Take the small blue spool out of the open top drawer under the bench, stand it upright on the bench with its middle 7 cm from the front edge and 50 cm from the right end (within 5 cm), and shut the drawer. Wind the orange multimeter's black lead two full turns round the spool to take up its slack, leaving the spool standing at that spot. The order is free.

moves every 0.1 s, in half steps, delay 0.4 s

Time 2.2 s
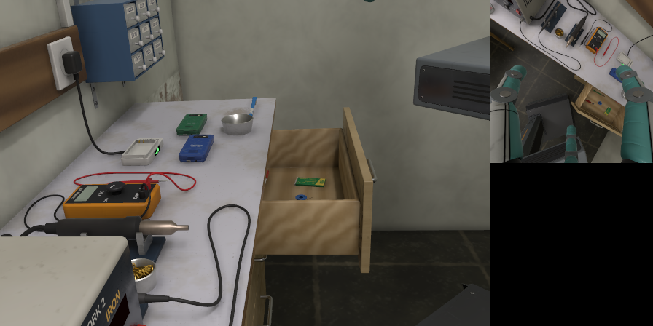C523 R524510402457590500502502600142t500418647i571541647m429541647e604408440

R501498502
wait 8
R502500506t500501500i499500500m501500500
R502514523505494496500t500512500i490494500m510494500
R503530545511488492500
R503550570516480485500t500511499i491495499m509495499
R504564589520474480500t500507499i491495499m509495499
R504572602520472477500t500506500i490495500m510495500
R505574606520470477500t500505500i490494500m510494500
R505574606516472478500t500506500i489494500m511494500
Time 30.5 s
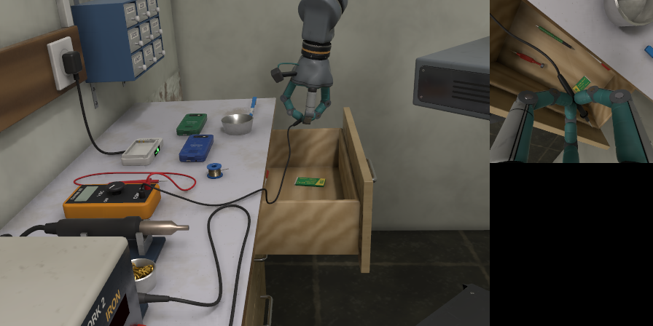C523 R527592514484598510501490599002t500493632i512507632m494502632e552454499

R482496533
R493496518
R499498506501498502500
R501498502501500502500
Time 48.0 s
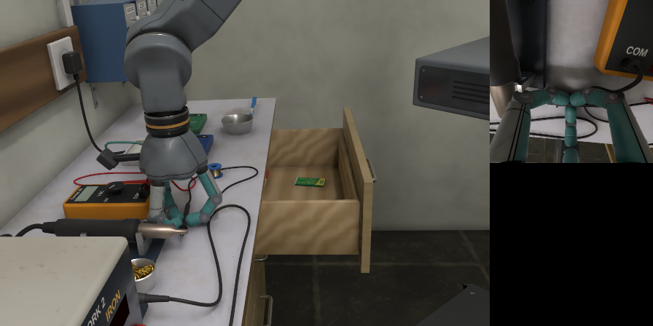C523 R472595407500600500546500589005t500489631i507502631m487506632e532484425

hold
R511488502492494499500
R524478502486488498500
R534472499483476498500
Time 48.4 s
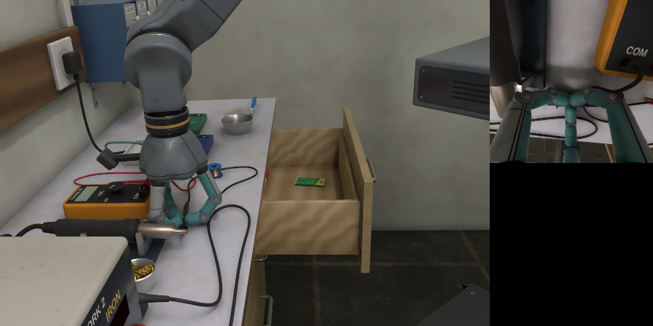C523 R472595407500600500546500589004t500490631i506502631m488506631e532484425

R539476496486468498500
R537484492492464499500
R536490491494464499500
R534494489497462500500
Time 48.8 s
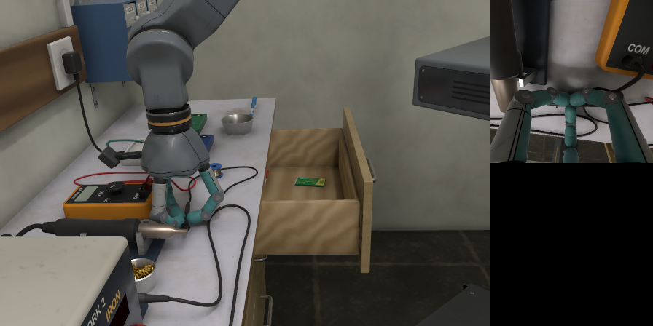C523 R474593407501600495542504591004t500490631i506502631m488506631e532479427

R536496488499458498500
R534496489502456499500
R534496489502456499500
R534498492500456500500
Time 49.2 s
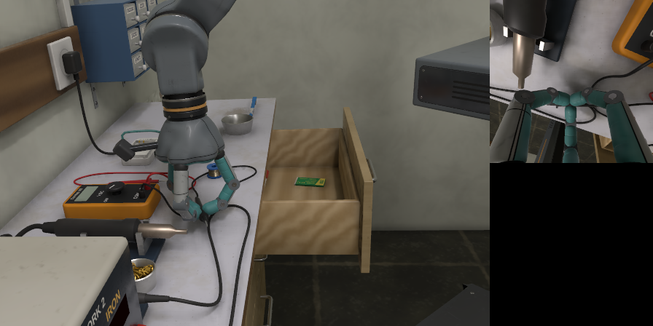C523 R480591405503600490522509597004t500490631i506502631m488506631e534473427

R534496492499456498500
R532498496500456500500
R532496499500456500500
R531498502500458500500
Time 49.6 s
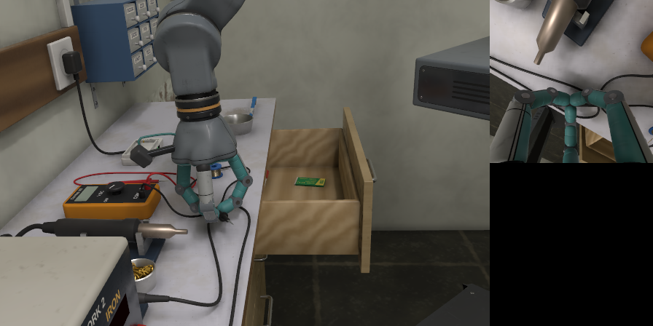C523 R486590404505600492499508600004t500490631i506502631m488506631e535472426

R532498503500458500500
R532498506500456500500
R533498510500456500500
R532498516500456500500
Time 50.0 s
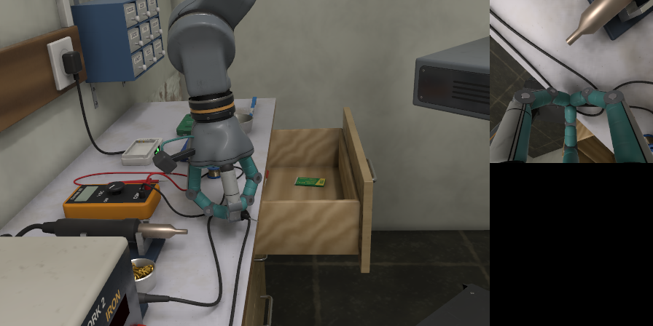C523 R491590403507600493473508596004t500490631i506502631m488506631e537469424

R532498519500456500500
R531498522500454500500
R530498523500454500500
R530500527500454500500
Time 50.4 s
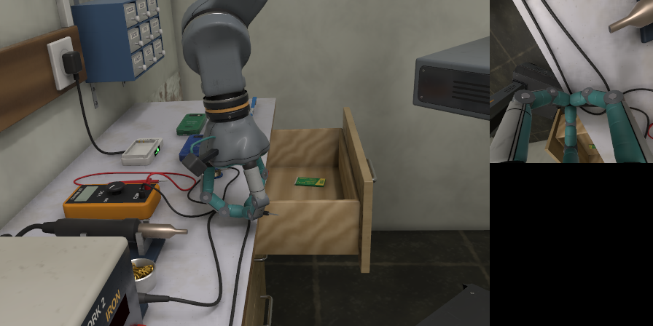C523 R497590403509600495449508585004t500490631i506502631m488506631e538466423

R528500531500456500500
R526498535500456500500
R524498539501456502500
R524498542501454502500
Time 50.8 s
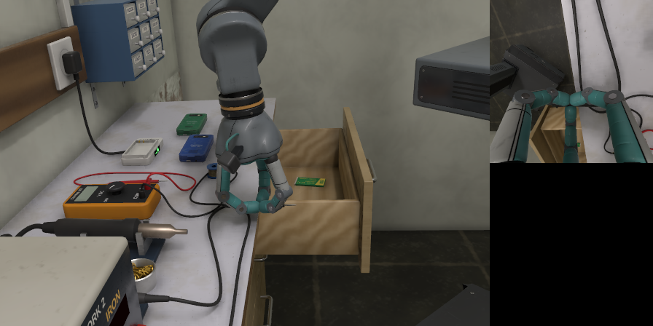C523 R502590407510600498425508566004t500490631i506502631m488506631e539463424

R522500546500454500500
R520500550502456499500
R518500554502456499500
R515498556500456500500
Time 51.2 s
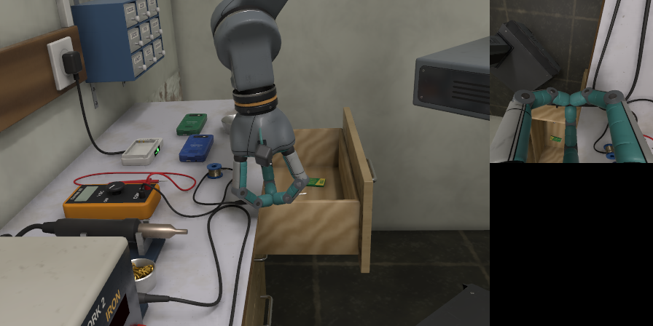C523 R507590413509600501410508543004t500490631i506502631m488506631e540460426

R514498559500456500500
R512498563500456500500
R511500564500458500500
R508500564500458500500
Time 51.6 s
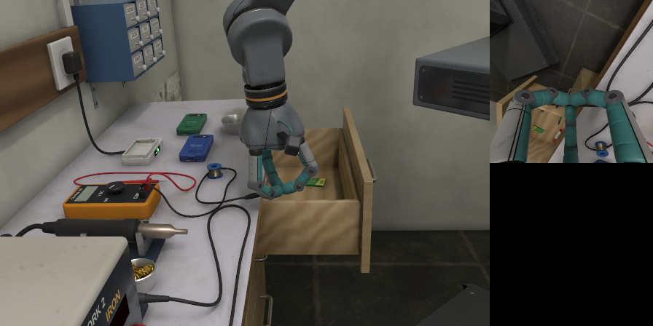C523 R510591422509600504402508517004t500490631i506502631m488506631e540458431

R506500565500460500500
R503498565500462500500
R502500566499464498500
R499500576499462498500
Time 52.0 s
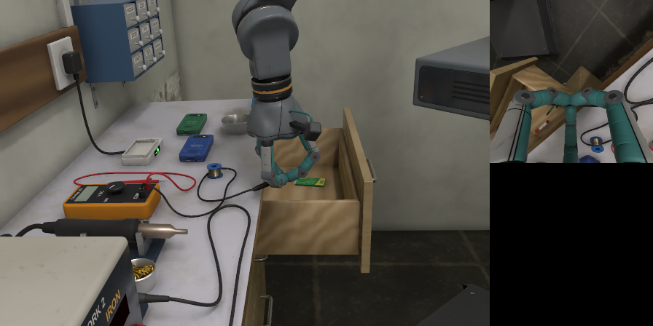C523 R512591433507600505401508491004t500490631i506502631m488506631e539456437

R495502586498458501500
R491502602498456501500
R487502610498458501500
R484502612498462501500
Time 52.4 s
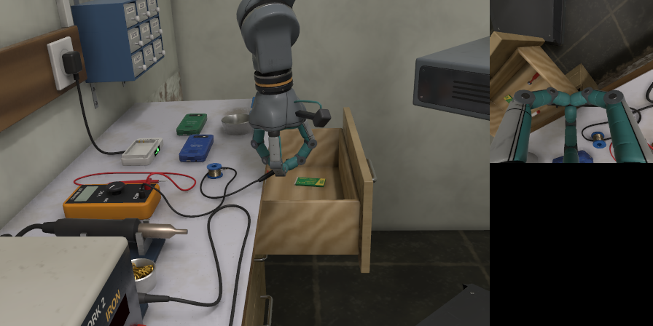C523 R512591443506600506405508471004t500490631i506502631m488506631e539456443

R484502609498468501500
R485502604500474503500
R487502597500480503500
R487502590
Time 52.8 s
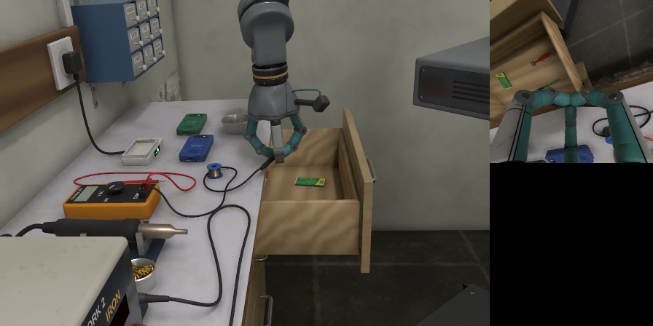C523 R510592462505600506417507445004t500490631i506502631m488506631e538456459

R491502582498492501500
R495500556
R497498530
hold
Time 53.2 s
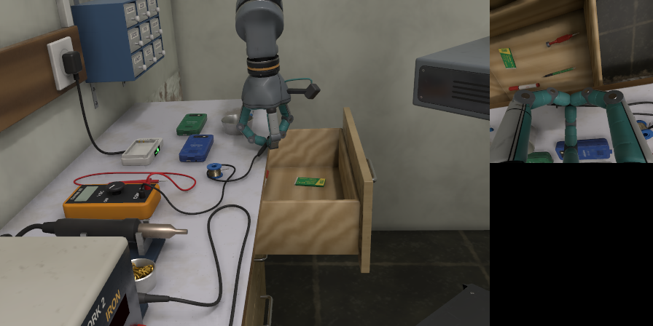C523 R508592477503600506425506434004t500490631i506502631m488506631e538458469

hold
hold
hold
hold
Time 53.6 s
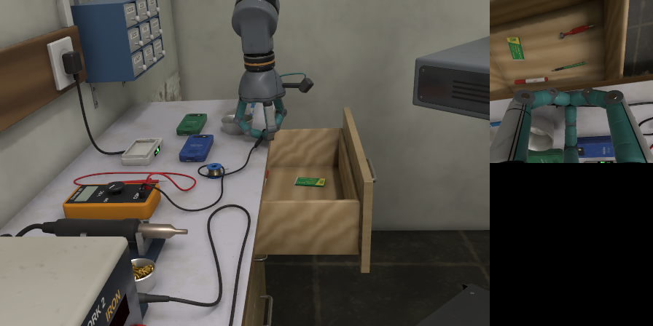C523 R506593489502600505428505431004t500490631i506502631m488506631e539460477

R502498499
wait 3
R502498513
R501498524
R501498524
R501498514501498502500
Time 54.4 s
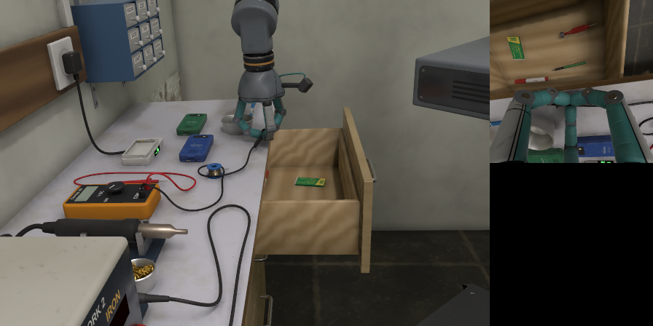C523 R506593488502600505428505431004t500490631i506502631m488506631e539460476

hold
hold
hold
R510496513498506501500
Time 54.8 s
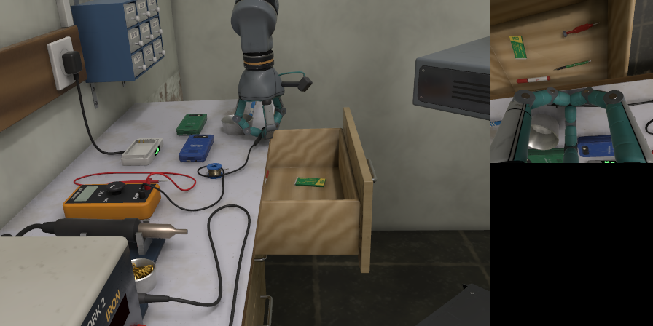C523 R506593491502600505428505431004t500490631i506502631m488506631e539460478

R516496525498512501500
R525498544498520501500
R528498551499522498500
R528500554499518498500
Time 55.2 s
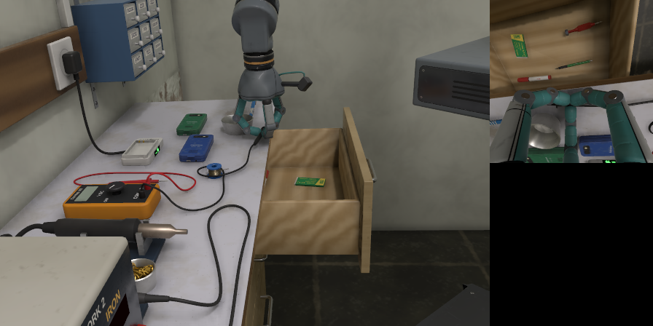C523 R506593492501600506428505431004t500490631i506502631m488506631e539460479

R525500551500514500500
R520500547498508501500
R519500546498506501500
R514500539498504501500
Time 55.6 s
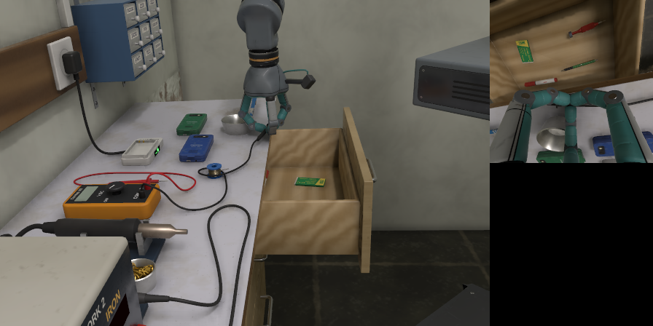C523 R510593499502600504421504439004t500490631i506502631m488506631e542459485

R513500530
R509498518
hold
hold
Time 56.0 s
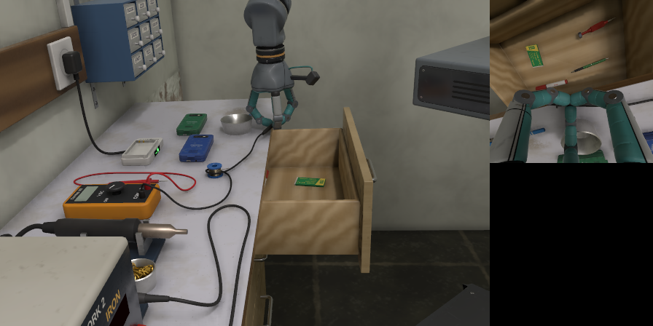C523 R513593507502600503418503443004t500490631i506502631m488506631e544460491

hold
R495496484500496500500
R488494464502492499500
R478492444502484499500
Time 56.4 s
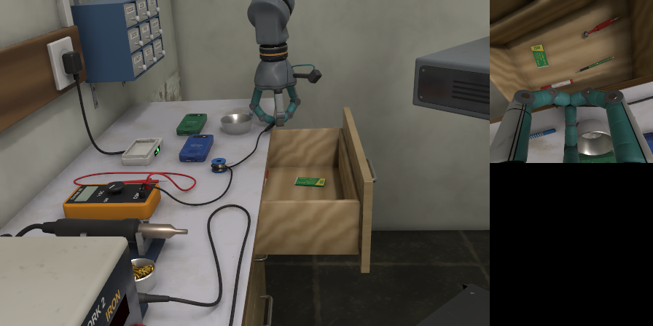C523 R514593510502600503417503444004t500490631i506502631m488506631e545460493

R469492436503476500500
R461494442503468500500
R454496452500462500500
R452500463498462501500
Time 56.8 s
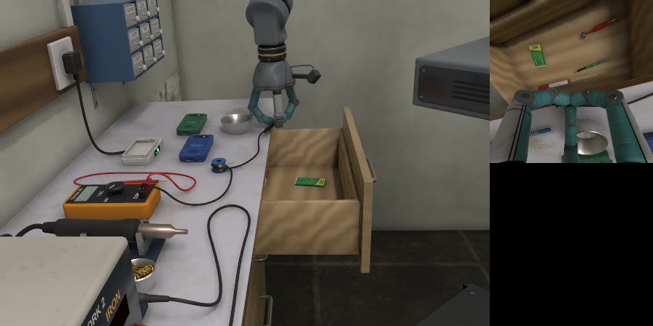C523 R512593505502600504420504440004t500490631i506502631m488506631e543459489

R453502470496464501500
R467508480494474502500
R480510490494484502500
hold
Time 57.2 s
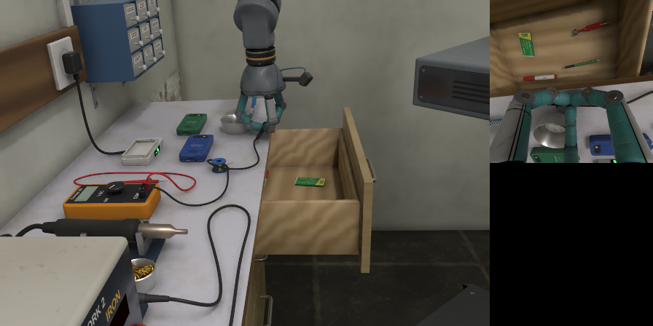C523 R505592496501600505434504425004t500490631i506502631m488506631e540460482

R497502500
hold
hold
hold
